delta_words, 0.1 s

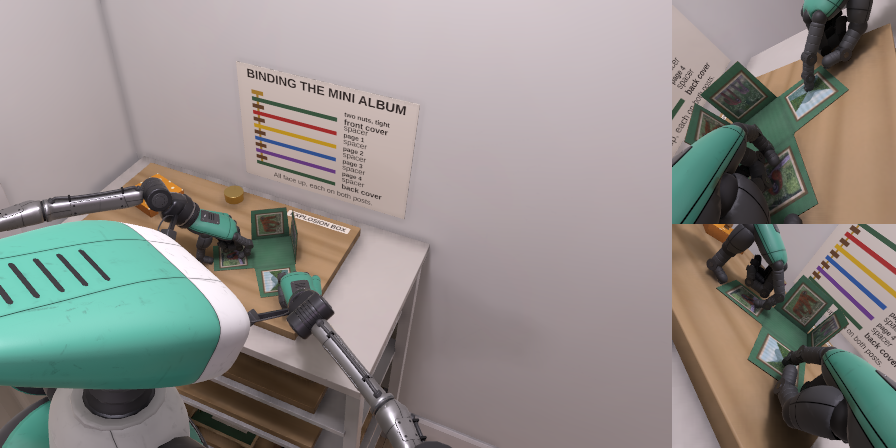R -68 911 769, -6 96 28, -18 -28 94, 0, tips 32 78 94, 29 110 121, 6 40 64, -10 38 59, -22 38 54. L -216 900 888, 6 100 1, -98 6 -19, 33, tips 15 -13 109, 15 -80 110, 6 -44 74, -10 -40 66, -21 -39 59. Base. Camera 925, 2 66 75, 100 -2 0

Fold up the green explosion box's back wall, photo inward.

R right 3 down 9 tipnear 2 tipright 1t500500500i498490503m500500500r500500500l500500500 L right 4 down 1 away 2 tipaway 0 open 1t500501500i500500500m500499500r500500500l500500500 B500500500
